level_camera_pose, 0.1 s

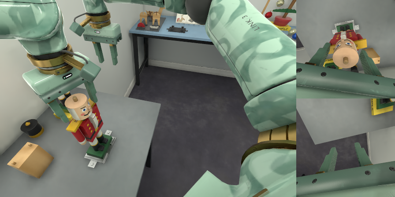R -145 272 455, 0 100 -1, -96 0 27, 44. L -172 269 230, -1 100 0, -63 -1 -78, 72. Base. Camera 500, 0 72 69, 100 0 0
R464568364500600499404500527044 L457567308499600500437499422072 B500500500

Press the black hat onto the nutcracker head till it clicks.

L456559308499600500437499422082
